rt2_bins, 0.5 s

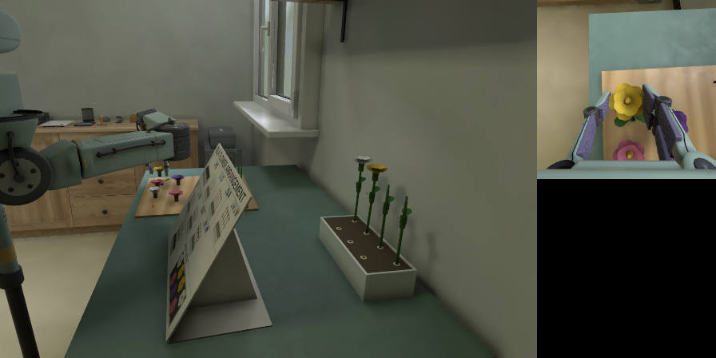R 417 692 64, 3 47 -88, 100 -6 0, 49. Base. Camera 565 -708 465, 20 93 -31, 98 -21 2

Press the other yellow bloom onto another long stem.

0 167 75 167 128 128 80 171 128 128 128
